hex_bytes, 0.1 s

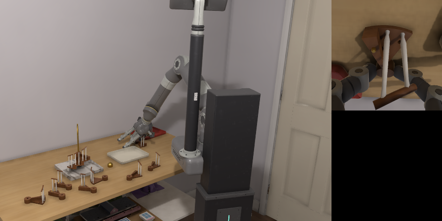R -151 848 2152, -33 87 38, -76 0 -65, 23, tips 0 -27 176, 30 119 162, 0 19 178, -30 123 158. Base. Camera 873, 1 29 96, 100 -4 0

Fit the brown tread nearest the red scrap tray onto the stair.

800800800800800800F588008337E78007D48238007CA7DE8007E281D800800800
